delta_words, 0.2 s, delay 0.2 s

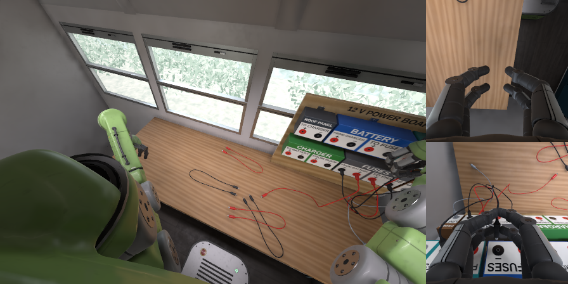R 639 451 251, 0 100 0, -93 0 37, 0, tips 18 -3 146, 18 6 147, -18 10 145, -18 -12 145. L -364 604 400, 0 100 0, -38 0 -92, 26, tips 18 21 147, 18 -21 147, -18 -21 147, -18 21 147. Base. Camera 827, 0 76 65, 100 0 0

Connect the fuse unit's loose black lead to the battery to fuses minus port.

R right 3 down 1 away 9 tipnear 2 tipleft 1t500539467i500446445m500451455r500550456 L right 0 tipaway 0 close 1t500499500i500500500m500500500r500500500 B500500500
